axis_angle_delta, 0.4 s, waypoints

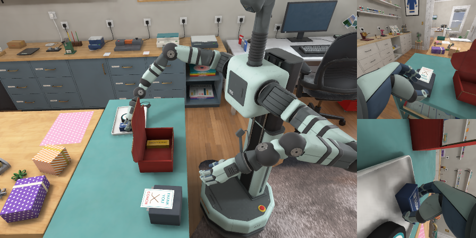R 647 -253 25, 53 -15 -84, 27 96 0, 41, tips 12 10 105, 20 64 106, 5 63 105, -8 34 54. L 443 330 210, 28 -69 -67, -93 -37 0, 32, tips 12 -17 105, 18 -61 105, 3 -62 105, -10 -62 102. Base. Camera 679 749 788, -26 -75 -60, -94 35 -4

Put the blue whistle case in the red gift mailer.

right position: -0.1 0.0 1.8; rotation: 0.08 -0.13 -0.99 0.5; gripper: 2.6; thumb: 0.1 1.6 -0.2; index: -0.1 -0.6 -0.1; middle: 0.0 -0.8 -0.2; ring: 0.0 0.0 -0.4
left position: 0.0 0.1 0.0; rotation: 0.99 0.16 -0.01 0.1; thumb: 0.0 0.0 0.0; index: 0.0 0.0 0.0; middle: 0.0 0.0 0.0; ring: 0.0 0.0 0.0
base: 0.0 0.0 0.0
